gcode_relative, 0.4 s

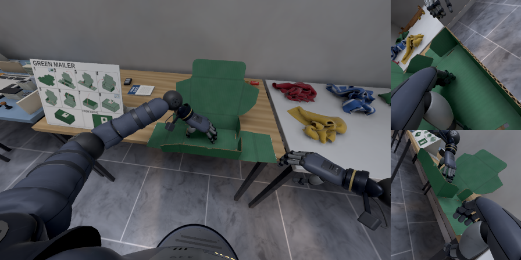R 384 -284 835, 25 30 -92, 60 70 38, 52, tips 15 14 124, 21 81 125, 4 80 125, -13 81 122, -28 82 110. L 518 42 795, 6 -3 -100, 9 100 -2, 96, tips 13 11 122, 21 -106 124, 3 -107 125, -12 -107 121, -28 -104 102. Base. Head 8 49. Camera 125 10 1301, 65 9 -75, 14 -99 0

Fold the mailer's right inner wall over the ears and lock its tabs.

T1 G91 G1 X-23.2 Y-2.2 Z-22.8 A4.2 B-3.9 C-4.0 S52.4
T2 G91 G1 X-9.8 Y0.3 Z-0.5
T2 M100 (middle) 1.8 -0.3 0.0
